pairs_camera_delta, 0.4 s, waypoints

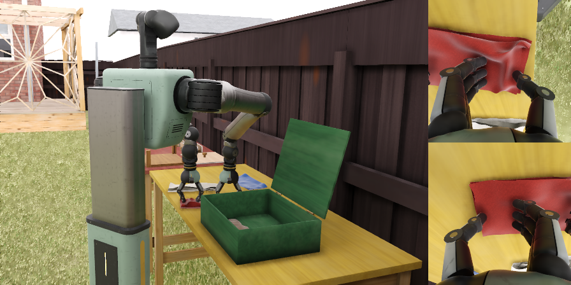R 65 272 1916, -5 98 18, -100 -4 -6, 46, tips 0 -33 145, 23 31 147, 0 31 147, -23 31 147. L -111 271 1913, 1 98 18, -100 2 -6, 46, tips 0 32 145, 23 -31 147, 0 -31 146, -23 -31 147. Base. Camera 634, 1 -98 -18

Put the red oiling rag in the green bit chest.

R: position x=-1 y=+5 z=+1 grip=+1 thumb thumb_x=+0 thumb_y=+0 thumb_z=+0 index index_x=+0 index_y=+0 index_z=+0 middle middle_x=+0 middle_y=+0 middle_z=+0 ring ring_x=+0 ring_y=+1 ring_z=+0 | L: position x=-1 y=+5 z=+1 rotation rx=-0.1 ry=+0.0 rz=+0.1 grip=-1 thumb thumb_x=+0 thumb_y=+0 thumb_z=+0 index index_x=+0 index_y=+0 index_z=+0 middle middle_x=+0 middle_y=+0 middle_z=+0 ring ring_x=+0 ring_y=+0 ring_z=+0 | base forward=+0 left=+0 turn_left=+0.0
